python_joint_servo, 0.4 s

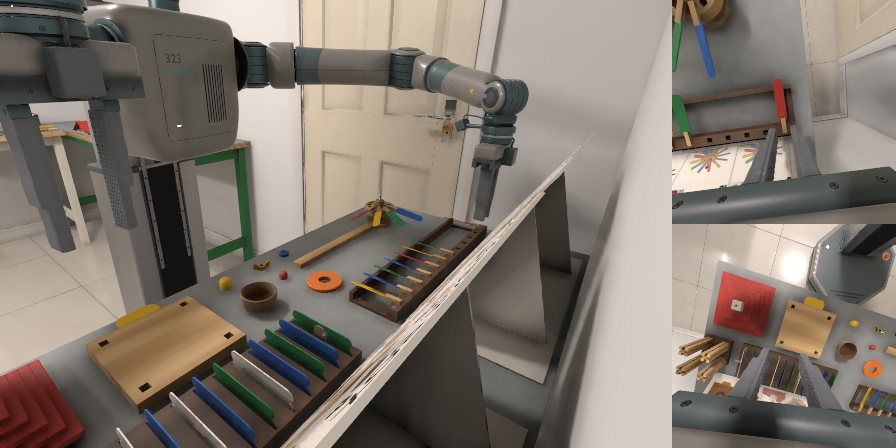R joints 122 76 -110 125 -78 95 -132, 443 -420 213, 0 0 -100, 0 100 0, 50. L joints 91 34 -101 73 -86 80 -151, 727 269 59, -1 0 -100, 16 99 0, 23. Torso joints 659. Base. Camera 809 -586 356, -45 81 -39, 87 49 2
right.servo_j([2.136, 1.323, -1.921, 2.176, -1.353, 1.654, -2.302])
right.gripper.move(0.050)
left.servo_j([1.588, 0.592, -1.762, 1.271, -1.498, 1.400, -2.628])
left.gripper.move(0.023)
torso.move(0.659)
base.move(0.000, 0.000, 0.000)

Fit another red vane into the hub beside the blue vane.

right.servo_j([2.135, 1.322, -1.921, 2.175, -1.353, 1.654, -2.302])
left.servo_j([1.575, 0.591, -1.766, 1.267, -1.507, 1.385, -2.629])
